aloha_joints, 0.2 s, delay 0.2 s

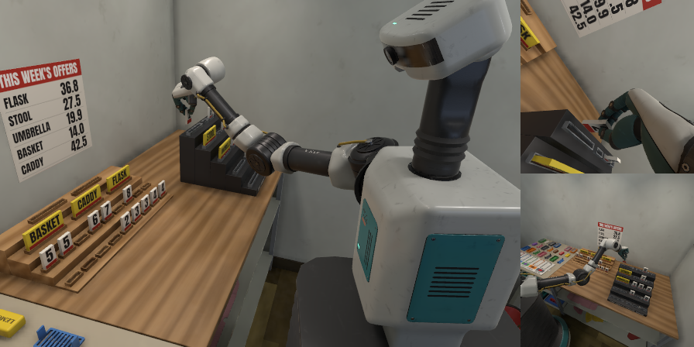R joints 66 44 63 8 -78 -26, 554 -694 276, -4 -54 -84, 97 -20 9, 3, tips 15 37 124, 24 55 126, 6 55 125, -10 43 56, -22 42 51. Torso joints 267. Base. Camera 271 434 619, 1 -90 -44, -99 -5 9
[1.153, 0.768, 1.104, 0.148, -1.368, -0.450, 0.03, 0.015, 0.037, 0.124, 0.024, 0.055, 0.126, 0.006, 0.055, 0.125, -0.010, 0.043, 0.056, -0.022, 0.042, 0.051, 0.267, 0.000, 0.000, 0.000]

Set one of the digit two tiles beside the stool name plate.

[1.223, 0.930, 0.875, 0.326, -1.225, -0.633, 0.00, 0.017, 0.049, 0.120, 0.023, 0.049, 0.123, 0.006, 0.049, 0.123, -0.011, 0.043, 0.056, -0.021, 0.041, 0.051, 0.267, 0.000, 0.000, 0.000]
